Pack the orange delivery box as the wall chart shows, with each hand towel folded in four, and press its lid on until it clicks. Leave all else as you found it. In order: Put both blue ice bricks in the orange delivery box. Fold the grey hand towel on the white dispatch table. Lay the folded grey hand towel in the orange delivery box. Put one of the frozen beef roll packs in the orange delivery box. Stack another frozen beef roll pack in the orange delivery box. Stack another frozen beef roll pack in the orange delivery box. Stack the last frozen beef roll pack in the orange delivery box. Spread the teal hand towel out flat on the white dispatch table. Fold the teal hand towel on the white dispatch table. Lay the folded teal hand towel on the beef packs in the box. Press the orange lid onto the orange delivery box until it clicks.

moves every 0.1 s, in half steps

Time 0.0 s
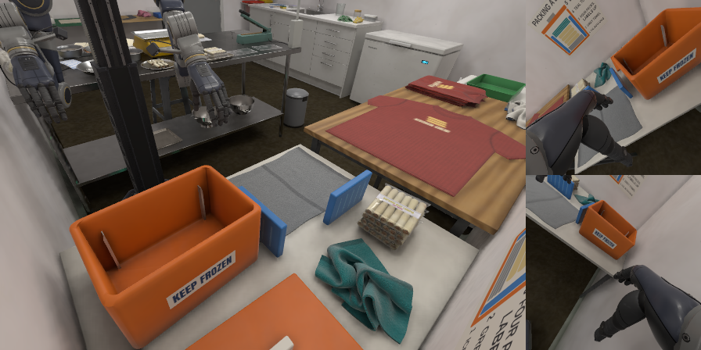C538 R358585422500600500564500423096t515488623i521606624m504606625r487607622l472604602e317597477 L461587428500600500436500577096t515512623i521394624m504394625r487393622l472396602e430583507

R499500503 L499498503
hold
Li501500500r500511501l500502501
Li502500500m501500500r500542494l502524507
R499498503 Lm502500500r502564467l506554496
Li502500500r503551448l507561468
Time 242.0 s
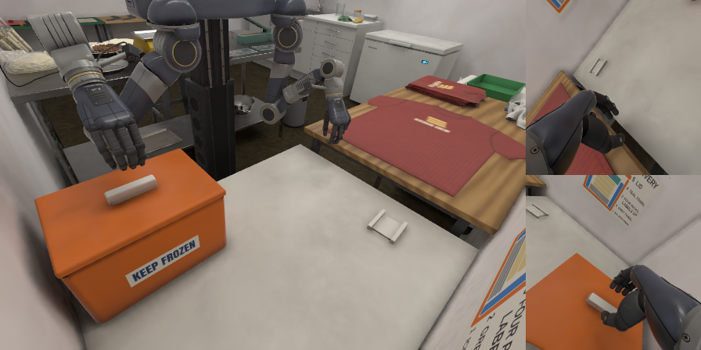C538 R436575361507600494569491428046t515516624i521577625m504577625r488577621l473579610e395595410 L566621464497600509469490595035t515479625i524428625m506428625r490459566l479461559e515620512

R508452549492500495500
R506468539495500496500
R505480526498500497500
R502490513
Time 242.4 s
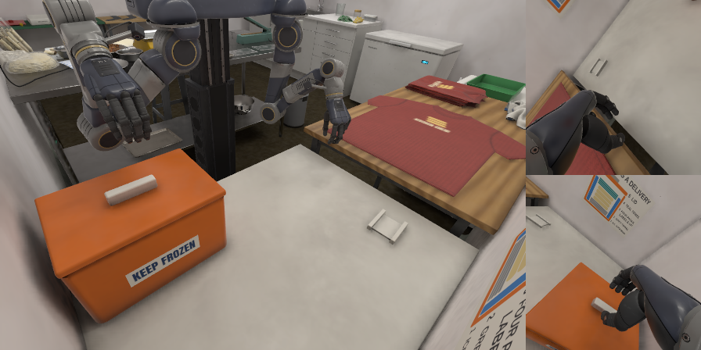C538 R438568369510599489568485428046t515516624i521577625m504577625r488578621l473579610e393592409 L566622464497600509469490595035t515479625i524428625m506428625r490459566l479461559e515620512

R502496506
hold
hold
hold
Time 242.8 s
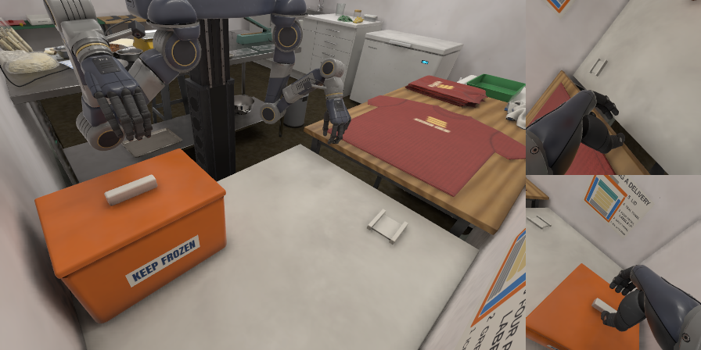C538 R438567369510599490568485429046t515516624i521577625m504577625r488578621l473579610e393591409 L566621464497600509469490595035t515479625i524428625m506428625r490459566l479461559e515620512

hold
hold
hold
hold
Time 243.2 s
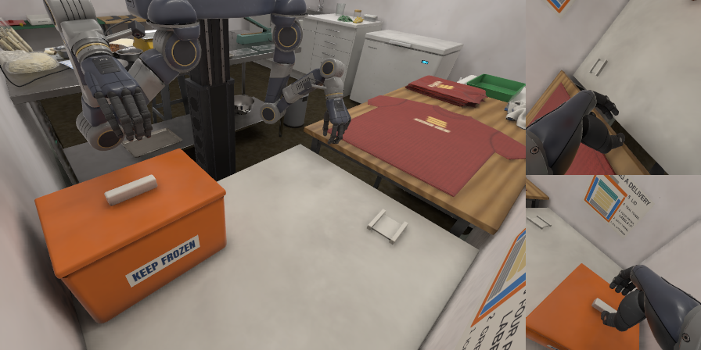C538 R438567369510599490568485429046t515516624i521577625m504577625r488578621l473579610e393591409 L566621464497600509469490595035t515479625i524428625m506428625r490459566l479461559e515620512

hold
hold
R499498503
done
